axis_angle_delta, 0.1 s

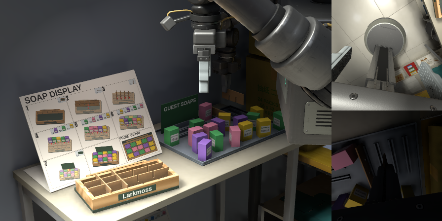R 269 -785 116, 0 -1 -100, -70 -71 1, 2. L 313 50 428, 0 0 -100, 0 -100 0, 110. Base. Camera 259 1253 821, 11 -92 -36, -99 -11 -2

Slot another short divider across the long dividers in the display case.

right position: 3.1 6.4 0.5; rotation: 0.25 -0.37 -0.89 1.1; gripper: 0.0
left position: 0.0 0.0 0.0; rotation: -0.99 -0.13 0.03 0.1
base: 0.0 0.0 0.0
